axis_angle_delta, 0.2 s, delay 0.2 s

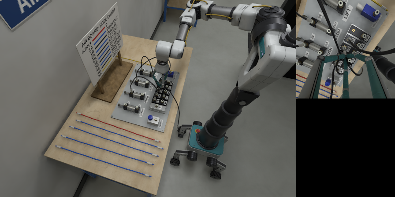R 467 -15 974, 0 0 -100, -100 3 0, 4, tips 0 -7 199, 8 5 200, -7 5 200. Base. Camera 327 669 1841, 18 -53 -83, -95 -30 -1

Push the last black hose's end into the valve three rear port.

position: 0.2 -0.4 -1.1; gripper: 0.0; thumb: 0.0 0.4 -0.2; index: -0.7 -0.5 -0.3; middle: 0.9 -0.6 -0.4
base: 0.0 0.0 0.0
